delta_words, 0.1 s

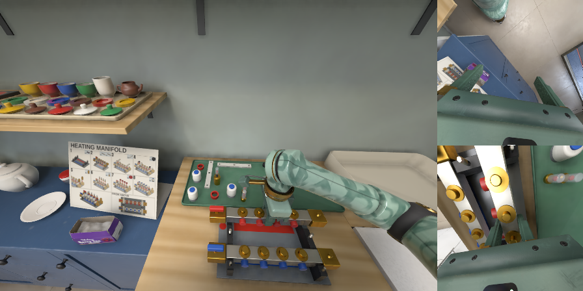R 148 441 243, -1 100 1, 4 -1 100, 32. L -477 307 11, -1 100 0, -80 0 -59, 110. Base. Head -6 36. Camera 1430, 0 58 81, 100 0 0

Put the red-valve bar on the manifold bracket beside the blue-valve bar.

R right 1 down 5 near 1 tipaway 0 close 7 L near 1 B500500500
